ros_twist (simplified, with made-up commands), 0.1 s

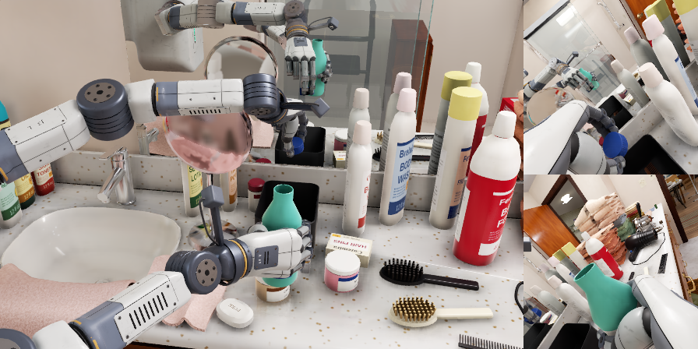R 555 324 207, -2 95 -31, 100 2 0, 33, tips 16 25 122, 21 84 127, 5 63 125, -12 75 121, -28 81 109. L 549 578 242, 6 27 -96, -20 -94 -27, 30, tips 15 -23 124, 24 -68 125, 6 -67 125, -10 -43 56, -22 -41 51. Camera 634 -405 716, -13 86 -49, 99 15 0

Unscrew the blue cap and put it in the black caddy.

right_twist: {linear: {x: 0.000, y: 0.000, z: -0.077}, angular: {x: 0.00, y: 0.00, z: 0.00}}
right_gripper: {position: 0.018}
right_thumb: {thumb_x: 0.000, thumb_y: 0.000, thumb_z: 0.000}
right_index: {index_x: 0.000, index_y: 0.000, index_z: 0.000}
right_middle: {middle_x: 0.000, middle_y: 0.000, middle_z: 0.000}
right_ring: {ring_x: 0.000, ring_y: 0.000, ring_z: 0.000}
right_little: {little_x: 0.000, little_y: 0.000, little_z: 0.000}
left_twist: {linear: {x: -0.001, y: -0.004, z: -0.081}, angular: {x: 0.00, y: 0.00, z: 0.00}}
left_gripper: {position: 0.015}
left_thumb: {thumb_x: 0.000, thumb_y: 0.000, thumb_z: 0.000}
left_index: {index_x: 0.000, index_y: 0.000, index_z: 0.000}
left_middle: {middle_x: 0.000, middle_y: 0.000, middle_z: 0.000}
left_ring: {ring_x: 0.000, ring_y: 0.000, ring_z: 0.000}
left_little: {little_x: 0.000, little_y: 0.000, little_z: 0.000}
